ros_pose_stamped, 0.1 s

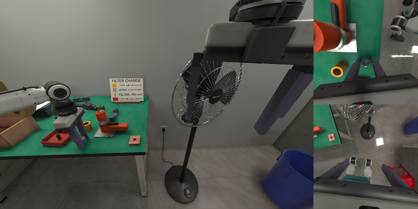R 370 -49 278, 0 0 -100, 0 -100 0, 128. L 370 471 17, -1 0 -100, -87 -49 1, 42. Base. Camera 156 29 421, 82 27 -51, 32 -95 0
right_pose: {position: {x: 0.3695, y: -0.0494, z: 0.2783}, orientation: {x: -1.000, y: 0.000, z: 0.000, w: 0.000}}
right_gripper: {position: 0.1280}
left_pose: {position: {x: 0.3696, y: 0.4715, z: 0.0168}, orientation: {x: 0.864, y: -0.504, z: -0.002, w: 0.002}}
left_gripper: {position: 0.0420}
base: {forward: 0.0000, left: 0.0000, turn_left: 0.000}

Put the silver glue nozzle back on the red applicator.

left_pose: {position: {x: 0.3697, y: 0.4716, z: 0.0176}, orientation: {x: 0.864, y: -0.504, z: 0.001, w: -0.001}}
left_gripper: {position: 0.0020}
base: {forward: 0.0001, left: 0.0000, turn_left: 0.000}
